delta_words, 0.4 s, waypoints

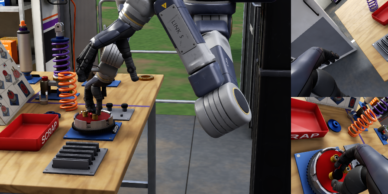R -177 515 1565, 0 100 0, -55 0 83, 26, tips 14 26 124, 23 67 125, 6 67 124, -10 40 62, -21 40 56. L -86 276 1087, 0 100 0, 99 0 -15, 96, tips 15 12 123, 21 -106 124, 4 -106 125, -13 -107 122, -28 -104 102. Base. Camera 603, 0 29 96, 100 1 0

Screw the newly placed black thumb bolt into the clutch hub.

R away 1 ccw 51 open 3t501498500i501501500m500501501r500500505l501499504 L right 0 tipaway 0 B500500500
